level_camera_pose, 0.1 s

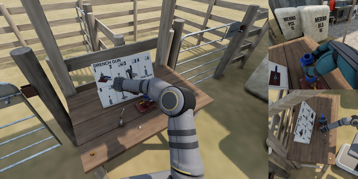R 78 536 588, 23 67 70, 94 3 -34, 23, tips 13 18 104, 18 54 105, 4 54 105. Base. Camera 710, 0 68 73, 100 0 0
R519634397523567570594503466023t500500500i500500500m500500500 B500500500

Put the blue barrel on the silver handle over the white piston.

R519634397533567567588503453008t502515497i499491497m500498499
